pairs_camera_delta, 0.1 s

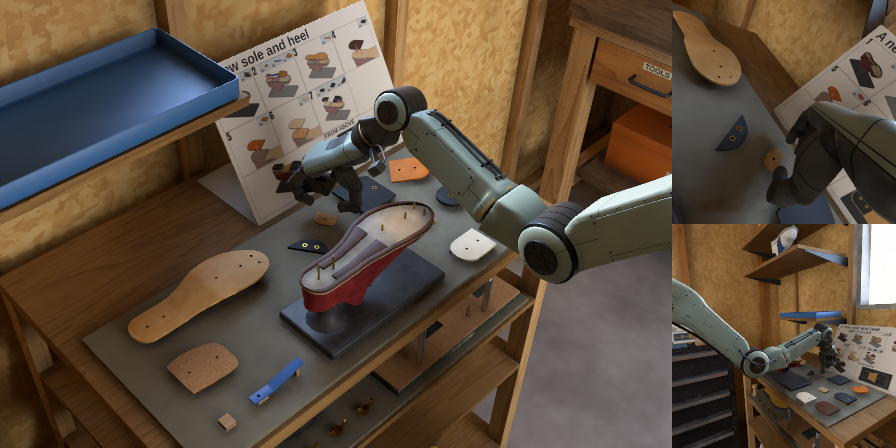R -18 -30 1515, -1 75 66, -95 -21 23, 27, tips 22 24 129, 22 88 131, 8 52 90, -13 48 80. Camera 1808, 1 -75 -66

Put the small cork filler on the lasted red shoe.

position x=+0 y=+11 z=+10 rotation rx=+0.0 ry=-0.4 rz=-0.3 thumb thumb_x=+0 thumb_y=+0 thumb_z=+0 index index_x=+0 index_y=+0 index_z=+0 middle middle_x=+0 middle_y=+0 middle_z=+0 ring ring_x=+0 ring_y=+0 ring_z=-1
